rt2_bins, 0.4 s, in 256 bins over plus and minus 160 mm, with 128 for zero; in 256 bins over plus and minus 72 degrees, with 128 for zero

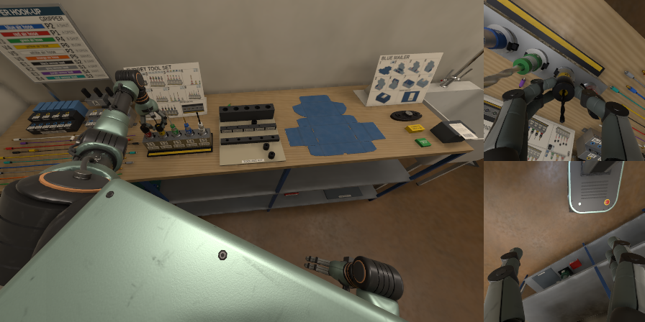R 226 -258 47, 1 0 -100, 1 100 0, 126, tips 0 -75 146, 12 74 147, -12 74 147. L 477 651 164, 0 0 -100, -86 50 0, 25, tips 0 22 145, 12 -20 146, -12 -21 146. Base. Head 24 57. Camera 115 30 738, 50 23 -84, 41 -91 0

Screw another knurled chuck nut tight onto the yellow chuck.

0 128 128 128 128 128 128 0 128 128 128 128 128 128 128 128 128 128 129 127 128 128 86 233 128 128 128 128 129 127 128 128 128 128 128 128 128 128
